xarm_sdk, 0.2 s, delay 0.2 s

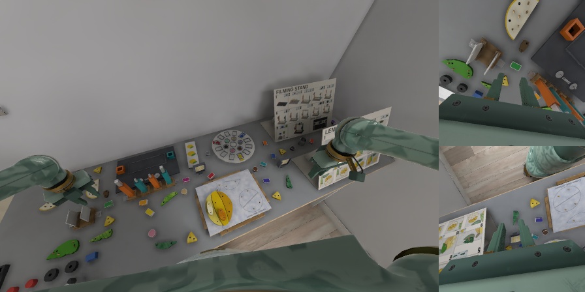R 327 -400 192, 0 -1 -100, -13 99 -1, 28. L 386 449 110, -1 -1 -100, 62 -79 0, 35. Base. Head -8 50. Camera 113 -11 667, 64 -9 -77, -14 -99 0
right.set_servo_cartesian([327.2, -399.9, 192.0, -179.7, 0.0, -172.3])
right.set_gripper_position(213)
left.set_servo_cartesian([386.2, 449.4, 110.4, 179.8, 0.9, 38.0])
left.set_gripper_position(267)
base.move(0.0, 0.0, 0.0)
head.move(-8.1, 50.1)

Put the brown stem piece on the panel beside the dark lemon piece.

right.set_servo_cartesian([327.3, -400.1, 191.8, -179.7, 0.0, -172.3])
left.set_servo_cartesian([445.3, 472.2, 80.6, 180.2, 0.4, 17.3])
base.move(0.0, 0.2, 0.0)
